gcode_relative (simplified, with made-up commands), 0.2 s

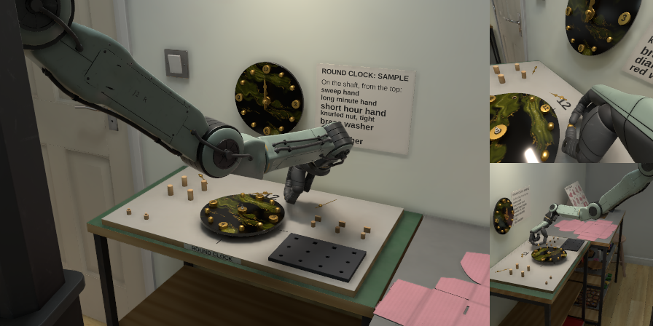R 673 -276 899, -7 35 -93, 98 19 0, 0, tips 22 41 128, 25 67 131, 8 53 78, -13 51 69. Base. Camera -572 -467 1517, 90 22 -38, 23 -97 -2

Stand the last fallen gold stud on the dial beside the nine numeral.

G91 G1 X0.2 Y-0.3 Z0.6 A0.0 B0.0 C-0.3 S0.0
M100 (thumb) -0.2 1.0 0.2
M100 (middle) 0.0 0.9 -0.6
